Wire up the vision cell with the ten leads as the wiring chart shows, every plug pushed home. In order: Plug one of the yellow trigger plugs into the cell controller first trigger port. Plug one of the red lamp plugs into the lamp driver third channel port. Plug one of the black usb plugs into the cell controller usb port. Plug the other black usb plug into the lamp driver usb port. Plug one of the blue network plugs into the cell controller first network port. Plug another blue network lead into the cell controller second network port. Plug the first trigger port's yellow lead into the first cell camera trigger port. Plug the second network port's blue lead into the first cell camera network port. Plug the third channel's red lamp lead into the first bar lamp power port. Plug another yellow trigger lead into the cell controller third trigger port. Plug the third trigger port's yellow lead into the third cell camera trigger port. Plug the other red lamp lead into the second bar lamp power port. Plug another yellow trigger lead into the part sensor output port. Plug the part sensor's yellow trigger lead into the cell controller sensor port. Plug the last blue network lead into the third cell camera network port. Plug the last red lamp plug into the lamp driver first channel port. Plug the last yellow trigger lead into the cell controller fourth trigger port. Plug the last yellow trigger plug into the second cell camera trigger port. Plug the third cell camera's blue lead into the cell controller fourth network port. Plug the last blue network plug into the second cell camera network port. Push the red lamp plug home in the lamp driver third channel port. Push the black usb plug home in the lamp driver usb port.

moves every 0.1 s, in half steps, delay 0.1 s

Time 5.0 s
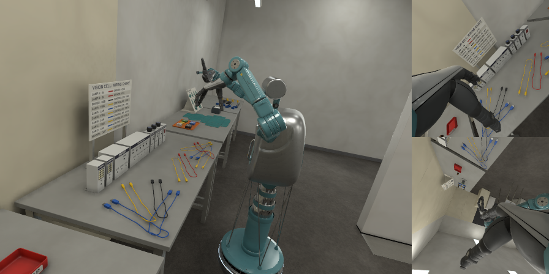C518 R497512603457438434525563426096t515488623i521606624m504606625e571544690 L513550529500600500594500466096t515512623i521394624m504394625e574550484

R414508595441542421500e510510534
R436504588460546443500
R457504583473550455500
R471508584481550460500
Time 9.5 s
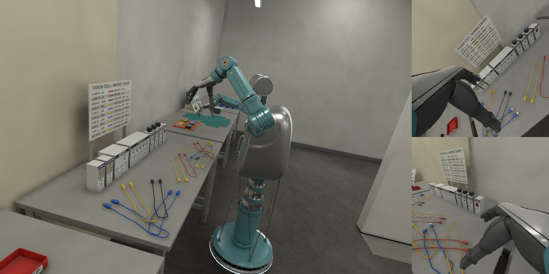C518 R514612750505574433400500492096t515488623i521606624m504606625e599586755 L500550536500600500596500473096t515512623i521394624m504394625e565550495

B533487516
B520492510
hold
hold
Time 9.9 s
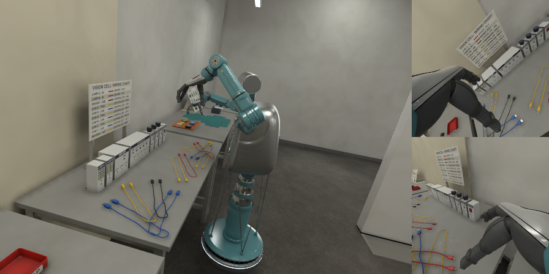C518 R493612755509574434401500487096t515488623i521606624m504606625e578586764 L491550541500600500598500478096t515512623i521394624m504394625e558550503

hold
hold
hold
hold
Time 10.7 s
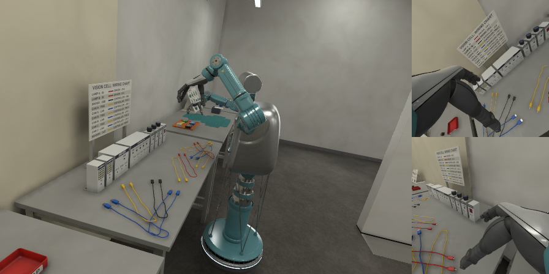C518 R494612754509574434401500487096t515488623i521606624m504606625e579586764 L492550540500600500598500478096t515512623i521394624m504394625e558550503

Li495500500m501555471
Li495500500m502551457
Lm502529460
hold
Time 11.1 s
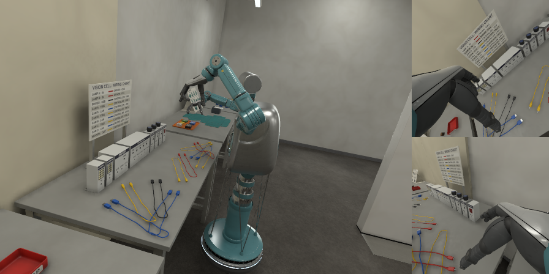C518 R494612754509574434401500487096t515488623i521606624m504606625e579586764 L492550540500600500598500478076t515512623i517395624m505447601e558550503

Lm500503491
Lm500501494
hold
hold
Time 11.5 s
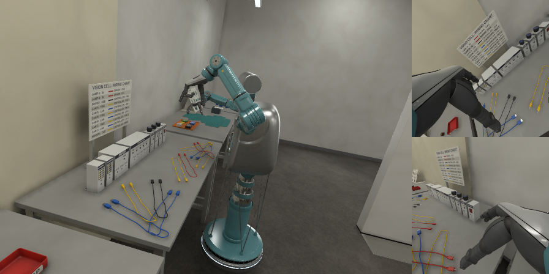C518 R494612754509574434401500487096t515488623i521606624m504606625e579586764 L492550540500600500598500478072t515512623i515395624m506457577e558550503

L491516497504496499500t500499500i500505501
L480536492506492498500t500494502i500512502
L468554488511488498500t500489501i500517501
L461566485513484498500t500485501i500514500
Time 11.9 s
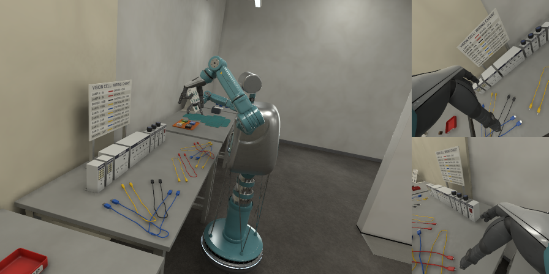C518 R494612754509574434401500487096t515488623i521606624m504606625e579586764 L490553539500600503598500481068t515511623i515400625m506457574e556553502

L456578481516480499500t500488500i500512500
L452584481516480499500t500490500i500512500
L449588484518480498500t500489500i500513500e438622519
L450588482516478499500t500488500i500512500e472604519
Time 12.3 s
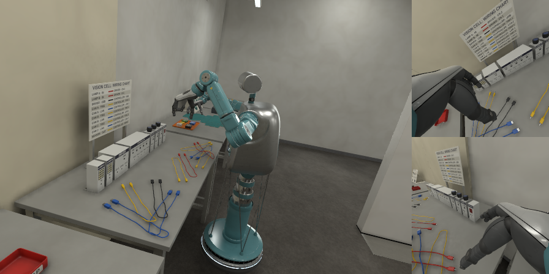C518 R494612754509574434401500487096t515488623i521606624m504606625e579586764 L480569536500599515600500494044t515496624i515417625m506457574e545575501

L452590479516476499500t500489500i500512500e497582514
L454588478517478501500t500490500i500504500e507578514
L451590480517478503500t500491500i500505500
L449590481517478503500t500490500i500504500
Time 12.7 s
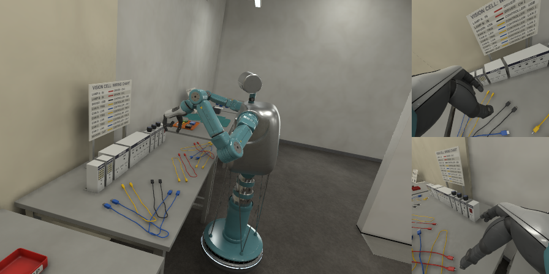C518 R494612754509574434401500487096t515488623i521606624m504606625e579586764 L470588533498596528599500510024t515483625i516431625m506457574e542594505

L451588480517478503500t500498499i500506499
L452588479517478503500t501487496i502518495m500500498
L454590480516478506500t500497500i499500500m500500501
L452590481516478506500t500492499i500505499m500500499
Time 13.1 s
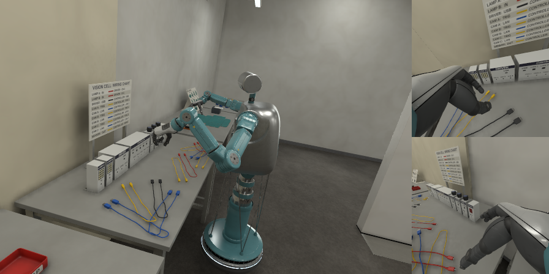C518 R494612754509574434401500487096t515488623i521606624m504606625e579586764 L459607529490592539597499526013t515474624i516438624m506457574e543609510

L452590481516478506500t499505502i498491503m500500501
L452590481514478507500t499502501i499495501
L452590481515478509500
L453588483515478509500
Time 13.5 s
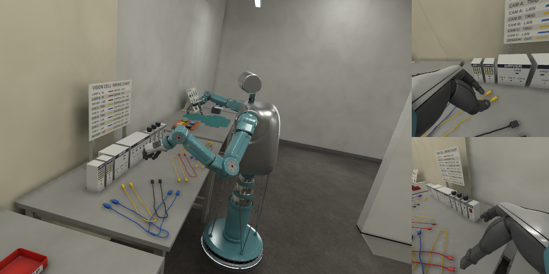C518 R494612754509574434401500487096t515488623i521606624m504606625e579586764 L448626525479586547591499541011t515472624i515437625m506457574e544620517

L453590487514478510500i500499500
L456588491514478510500
L463578498514480510500
L472564504510484508500
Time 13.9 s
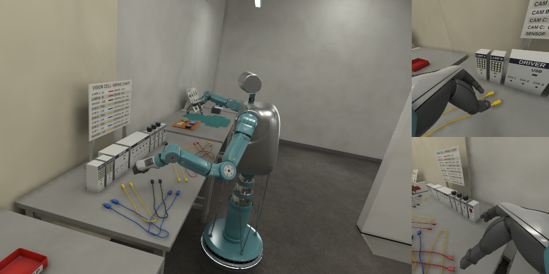C518 R494612754509574434401500487096t515488623i521606624m504606625e579586764 L438645522467578553584499555012t515472625i515435625m506457574e543629526

L481548508
L487532509
L494516506
hold
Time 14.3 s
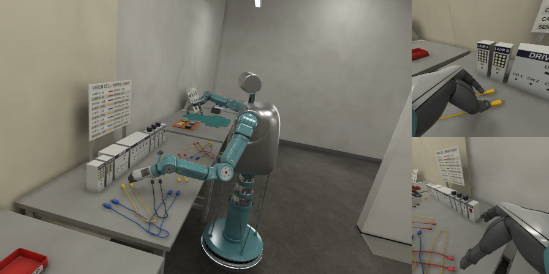C518 R494612754509574434401500487096t515488623i521606624m504606625e579586764 L433655523460575554580499560012t515472625i515435625m506457574e541633531

hold
hold
hold
L500500500501500502500e507494486
Le514478462
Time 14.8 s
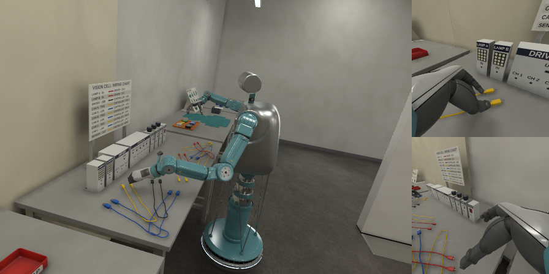C518 R494612754509574434401500487096t515488623i521606624m504606625e579586764 L433656524460575553580499560012t515472625i515435625m506457574e541633532

L500500500500500500500e517462446
Le515454442
Le510450446
Le506446451
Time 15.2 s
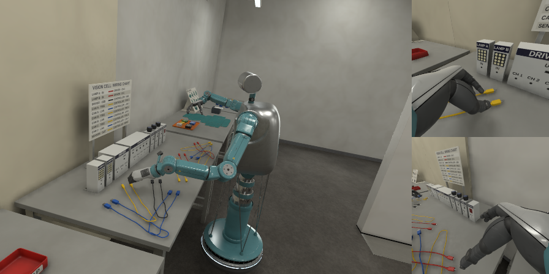C518 R494612754509574434401500487096t515488623i521606624m504606625e579586764 L433656524460575553580500560012t515472625i515435625m506457574e544626522

Le502442456
L500500500e498442461
Le496452472
hold
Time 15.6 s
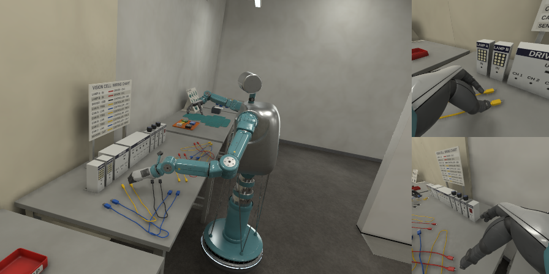C518 R494612754509574434401500487096t515488623i521606624m504606625e579586764 L433656524460574553580500560012t515472625i515435625m506457574e545614512

hold
hold
L496504508500502500500
L488508518500504500500
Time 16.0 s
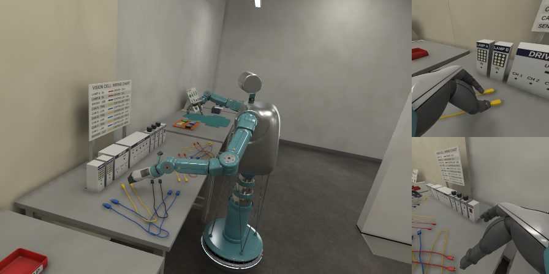C518 R494612754509574434401500487096t515488623i521606624m504606625e579586764 L433656524460574553580500560012t515472625i515435625m506457574e544611511

L480512525500506500500
L477514527500508500500
L479522526500508500500
L484530520
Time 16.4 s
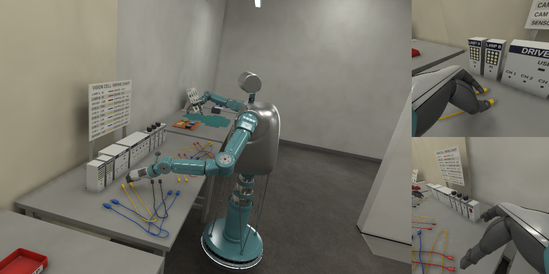C518 R494612754509574434401500487096t515488623i521606624m504606625e579586764 L429659529463574555583500556012t515472625i515435625m506457574e540614514

L492532513500502500500
L498528504
L498520501
L498514501
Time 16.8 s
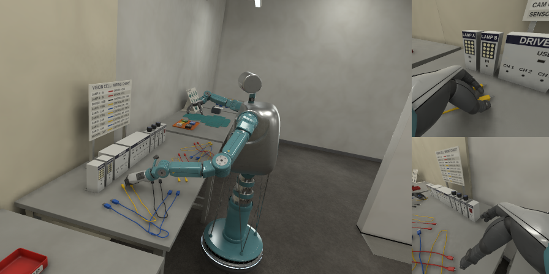C518 R494612754509574434401500487096t515488623i521606624m504606625e579586764 L427665531464574556584500555012t515472625i515435625m506457574e537617518

L500508500
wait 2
Lt500497500i500502500
Lt499495500i500504500
Lt499495500i500504500
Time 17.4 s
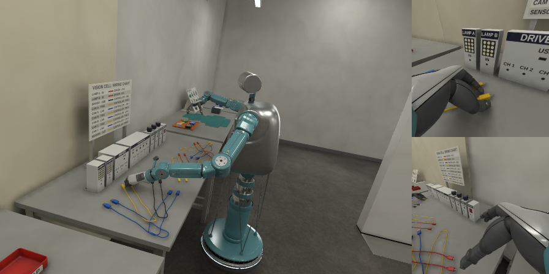C518 R494612754509574434401500487096t515488623i521606624m504606625e579586764 L427666531463574556584500555011t516471625i515435625m506457574e537618519

Lt499495500i500505500
Lt500487496i502512496m500500499
Lt501476491i504523491m500500497
Lt503468485i506529485
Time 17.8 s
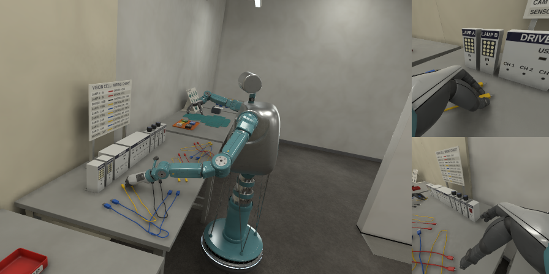C518 R494612754509574434401500487096t515488623i521606624m504606625e579586764 L427666531463574556584500555000t516465624i516442624m506457573e537618519

Lt502475489i505523489m500500497
Lt501483494i503516494m500500497
Lt500487495i502513495m500500497
Lm500500497
L500496500m500500497
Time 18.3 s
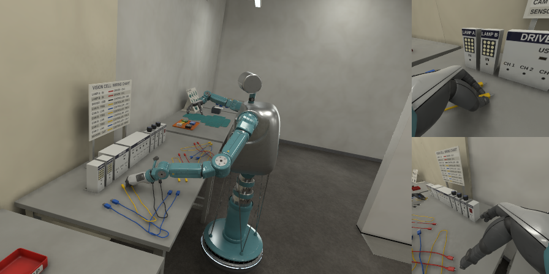C518 R494612754509574434401500487096t515488623i521606624m504606625e579586764 L427666531463574556584500555000t516463624i516442625m506456569e537618519

L500490500
L500478500m500500497
L500468500
L498460501m500500497
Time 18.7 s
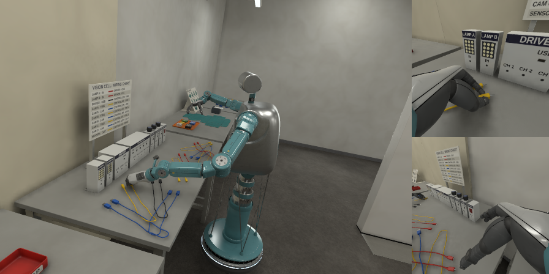C518 R494612754509574434401500487096t515488623i521606624m504606625e579586764 L427664531463574556584500555000t516464623i516442625m506456566e537617518

L500458500
L500462500
L500472500t501486496m500499499
L500484500
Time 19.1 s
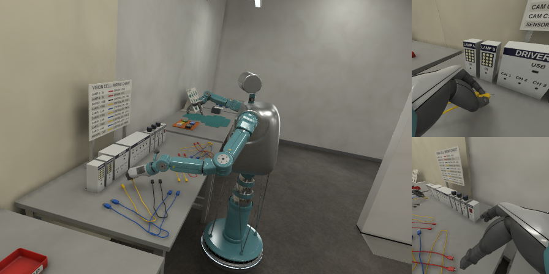C518 R494612754509574434401500487096t515488623i521606624m504606625e579586764 L427656531463574556584500555000t516464623i516442625m506456563e538614515

hold
L500500500
hold
hold
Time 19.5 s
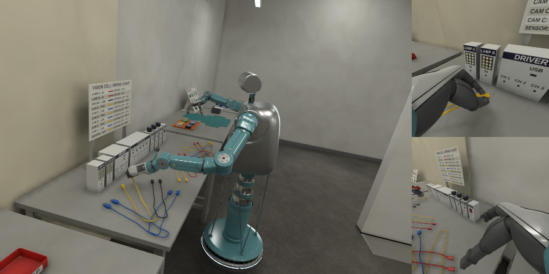C518 R494612754509574434401500487096t515488623i521606624m504606625e579586764 L427654531463574556584500555000t516464624i516442625m506455563e538613515

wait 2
L502496518500494500500
L504490536500488500500
L506484553500482500500
L507478565500476500500
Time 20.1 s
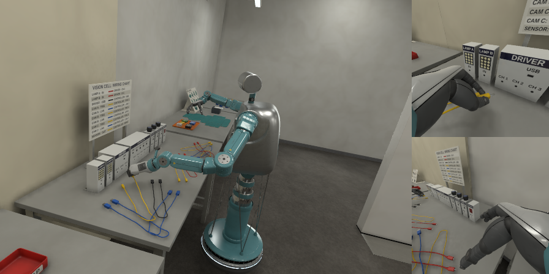C518 R494612754509574434401500487096t515488623i521606624m504606625e579586764 L428653535461574554581500558000t516464624i516442625m506455563e539615515

L508472578499470498500t502484494i502515494
L510470584497466499500t503481492i504519492e483550554
L511476589498464501500t503477490i504522490e474548565
L510484592500466500500t503475488i504525488
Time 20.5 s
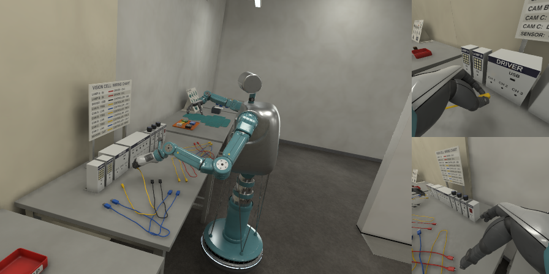C518 R494612754509574434401500487096t515488623i521606624m504606625e579586764 L429648550451575545567500574000t516463624i516442625m506455563e538624523

L508492593499466498500t504472487i502529485
L507500594499466498500t505470485i503532483
L505512595499466498500t506470485
L504522593499466498500i505531483e464520602
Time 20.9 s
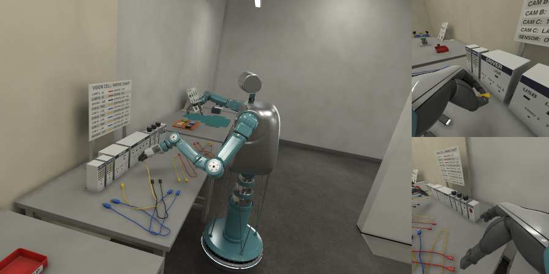C518 R494612754509574434401500487096t515488623i521606624m504606625e579586764 L431646569442575530546500589000t515463624i517442625m506455563e531633542

L496530584499468498500
L484536570499472498500t506472486i505528485
L475538550499480498500t505479491i503522490m500499499
L474536529500488500500t505486495i502515494
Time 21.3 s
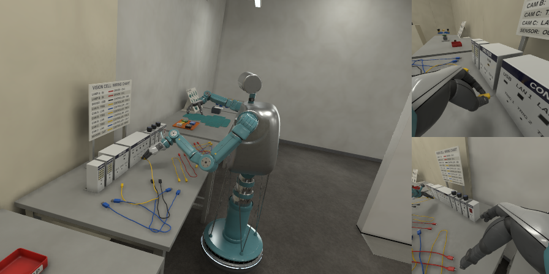C518 R494612754509574434401500487096t515488623i521606624m504606625e579586764 L429652586437576516524500597000t515463623i517442625m506455563e524636563

L478528514500494500500
L484518505t504482493i502519492
L491508504t503482493i502517492
Lt502486495i502513495
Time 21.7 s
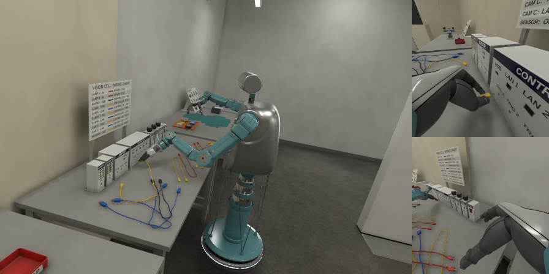C518 R494612754509574434401500487096t515488623i521606624m504606625e579586764 L425658590436576512518500598000t518463624i516442625m506454562e521634570

hold
hold
Lt502487496i502514495m500500501
hold
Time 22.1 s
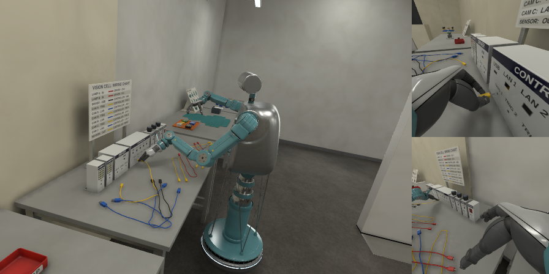C518 R494612754509574434401500487096t515488623i521606624m504606625e579586764 L424658590436576512518500598000t518463624i517442625m506454562e520634571

hold
L497502499500502500500
L496504501501504497500
L494502502
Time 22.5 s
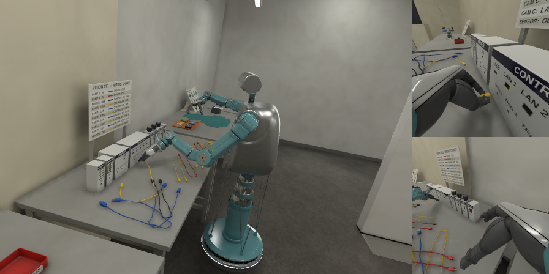C518 R494612754509574434401500487096t515488623i521606624m504606625e579586764 L424658590436576512519500598000t518463624i516442625m506454563e520634571

L492500503
L492500503
L491500501
L491498501
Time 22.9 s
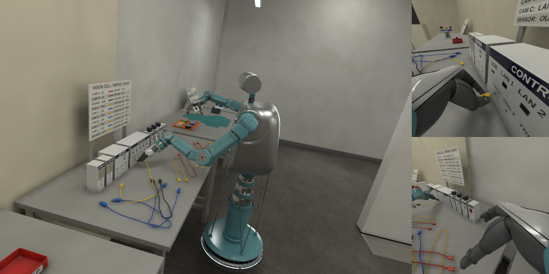C518 R494612754509574434401500487096t515488623i521606624m504606625e579586764 L423658590437577513520500598000t518463624i516442625m506454563e519633571

L492498503t502485494i503516493
Lt503482493i504519492
Lt503478491i504523490
Lt504476489i504526488
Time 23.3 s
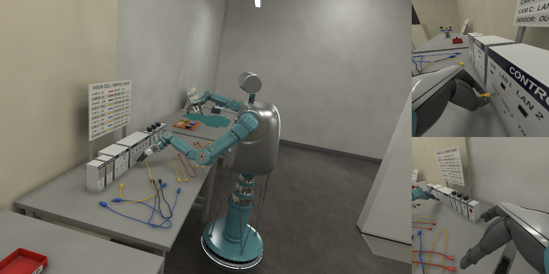C518 R494612754509574434401500487096t515488623i521606624m504606625e579586764 L422658590437577513520500598000t516463624i517442625m506454563e519633572

Lt503477490i502525488
Lt504476489i503526487
Lt504473487i505528485
Lt504477490i505524489
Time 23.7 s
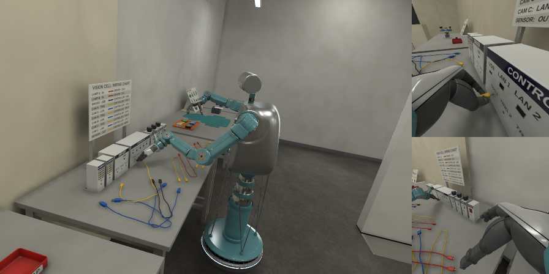C518 R494612754509574434401500487096t515488623i521606624m504606625e579586764 L421658591437577513520500598000t517463624i516442625m506454563e519632572

Lt503484494i503517493m500500499
L496502501t502488496i502514495
L492502503
L489500505t503485495i503516494
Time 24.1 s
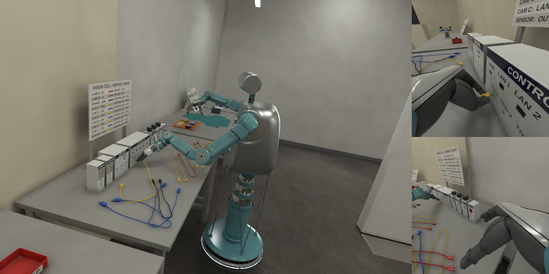C518 R494612754509574434401500487096t515488623i521606624m504606625e579586764 L421658591437577513520500598000t517463624i516442625m506454562e518632572

L488500508t504482493i504519492m500500501
L488500508t504478491i504522490
L486500507t504475489i504526487
L484500508t505473487i503529484
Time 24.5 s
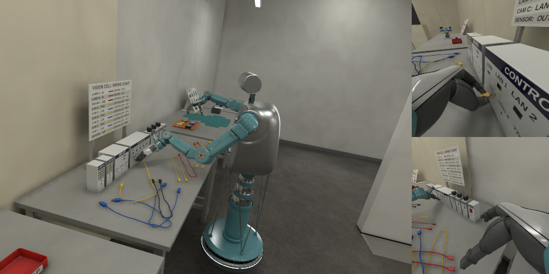C518 R494612754509574434401500487096t515488623i521606624m504606625e579586764 L420658591437577513520500598000t517463624i519442625m506454563e517631573

L484500508t506470485i504532482
Li506531483
L490502507
hold
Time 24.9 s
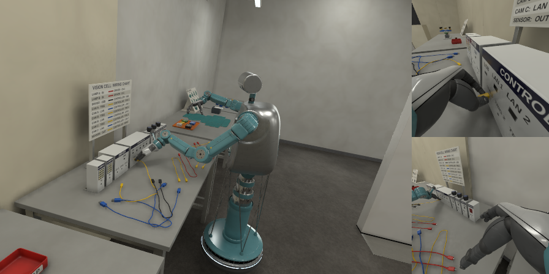C518 R494612754509574434401500487096t515488623i521606624m504606625e579586764 L418658591437577513520500598000t516462623i516442625m506454563e516630574

hold
hold
L497500502
L502500499t505477490i504524489
Lt501492497i501508497
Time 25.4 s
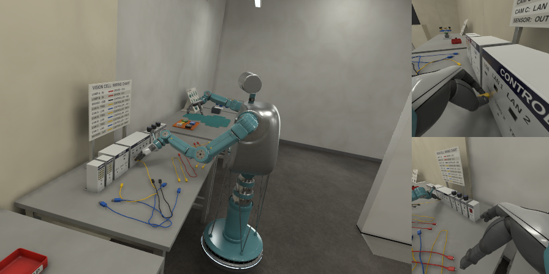C518 R494612754509574434401500487096t515488623i521606624m504606625e579586764 L419658591437577513520500598000t516462623i516442625m506454563e516631574

Lt499500500i499499500
Lt499501500i499499500
Lt500502500i500499500
Lt500502500i500498500
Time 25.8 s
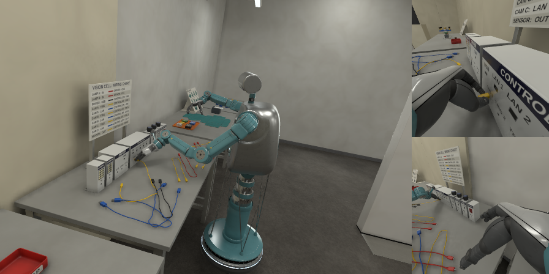C518 R494612754509574434401500487096t515488623i521606624m504606625e579586764 L419658591437577513520500598003t515465624i516440625m506454563e517631574

Lt500507500i499495500m500501502
Lt500507500i499493500m500503504
Li499496500m500501504
Lm500501507
L502498499
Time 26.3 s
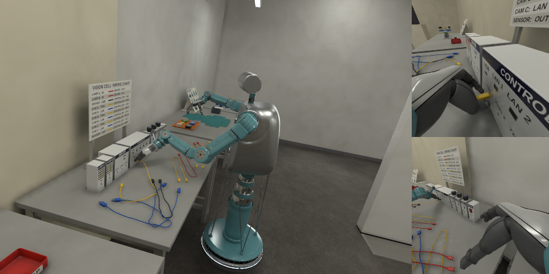C518 R494612754509574434401500487096t515488623i521606624m504606625e579586764 L419658591437577513520500598011t515471624i515434625m506457566e517631574

L506492498m500499504
L512484497m500500502
L521474496m500500502
L529462493m500500502e509506477
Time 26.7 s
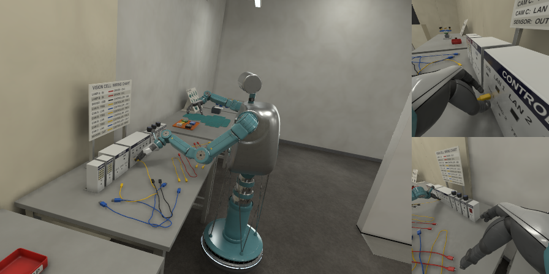C518 R494612754509574434401500487096t515488623i521606624m504606625e579586764 L420656591437577513520500598013t515472624i515434625m507456571e517631573

L541456490m500500502e512508471
L547456488
L544464490
L536476493
